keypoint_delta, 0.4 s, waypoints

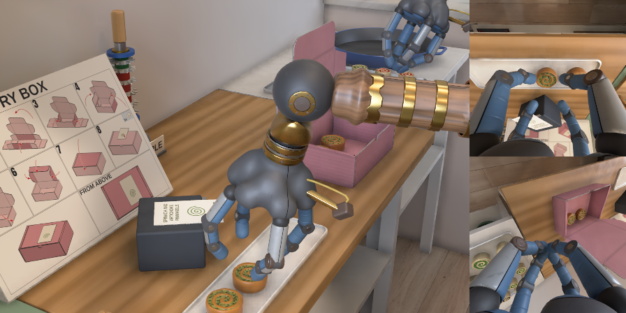R 376 490 1508, -48 84 -26, -87 -49 5, 5, tips 0 -13 176, 7 0 175, -2 12 175, -8 -1 175. L 20 573 861, -24 96 14, 24 20 -95, 70, tips 0 45 179, 45 0 179, 0 -45 179, -45 0 179. Base. Camera 647, 0 43 90, 100 1 0

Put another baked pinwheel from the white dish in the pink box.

R500500500505503500495497500t500497501i502501501m501502501r498500501 L499536505499500504501502496t500500500i499500500m500500500r500500500 B500500500
